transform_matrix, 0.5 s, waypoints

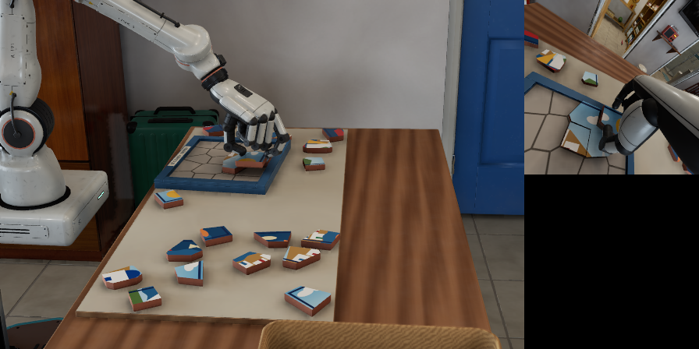R 598 57 61, 1 0 -100, 97 -25 1, 27, tips 24 33 157, 24 100 157, 9 64 89, -15 61 79, -31 60 72. Base. Camera 847 -1635 697, -13 92 -37, 99 12 -3
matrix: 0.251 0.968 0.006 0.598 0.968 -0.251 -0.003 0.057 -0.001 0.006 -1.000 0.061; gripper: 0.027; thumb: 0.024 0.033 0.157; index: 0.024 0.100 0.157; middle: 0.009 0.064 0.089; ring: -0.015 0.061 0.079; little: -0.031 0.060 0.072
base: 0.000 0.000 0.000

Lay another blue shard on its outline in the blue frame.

matrix: 0.260 0.966 0.001 0.596 0.966 -0.260 -0.011 0.057 -0.010 0.004 -1.000 0.048; gripper: 0.012; thumb: 0.025 0.046 0.152; index: 0.025 0.088 0.153; middle: 0.009 0.063 0.089; little: -0.030 0.059 0.073
